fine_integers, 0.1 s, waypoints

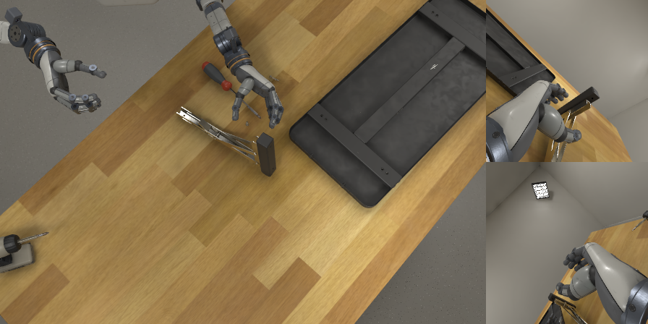R 466 -1 330, 22 98 0, 98 -22 0, 40, tips 15 19 124, 21 74 125, 4 75 126, -12 75 122, -28 77 109. L 471 327 139, 96 -22 -15, -22 -97 3, 75, tips 15 -2 124, 21 -92 125, 4 -92 126, -12 -92 121, -27 -93 108. Camera 956 315 1205, -33 -2 -94, 4 100 -3
46645,-91,33042,-13676,-11000,-13709,4009,1510,1938,12439,2085,7427,12507,403,7467,12573,-1223,7505,12166,-2760,7681,10928,47101,32728,13918,22483,-2238,19323,7550,1489,-151,12412,2065,-9203,12525,423,-9200,12551,-1236,-9200,12120,-2749,-9264,10798

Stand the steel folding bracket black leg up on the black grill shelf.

46647,-104,33022,-13693,-11056,-13757,3962,1522,1906,12443,2132,7434,12518,424,7351,12482,-1226,7530,12161,-2753,7747,10930,46404,31146,14137,23511,-744,19214,7472,1478,-252,12399,2144,-9162,12602,350,-9076,12554,-1273,-9076,12160,-2784,-9350,10750
